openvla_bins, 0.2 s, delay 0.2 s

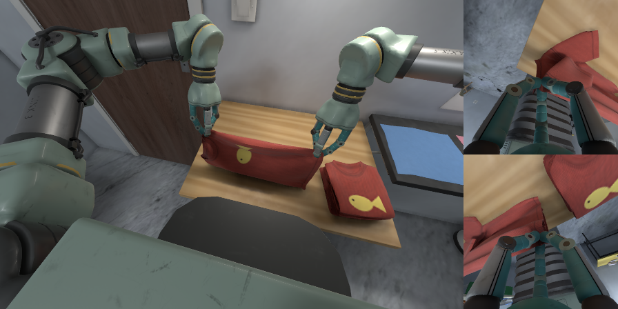R 253 -9 477, -7 79 60, 29 60 -75, 2, tips 0 -10 146, 5 3 148, -11 5 147. L -84 -76 529, -8 79 60, 68 -40 61, 3, tips 0 10 146, 5 -3 147, -11 -4 146. Base. Camera 1350, 0 -59 -81

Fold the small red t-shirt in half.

127 130 126 126 127 129 71 128 128 128 128 128 128 128 128 128 127 130 126 125 127 129 64 128 128 128 128 128 128 128 128 128 128 128 128
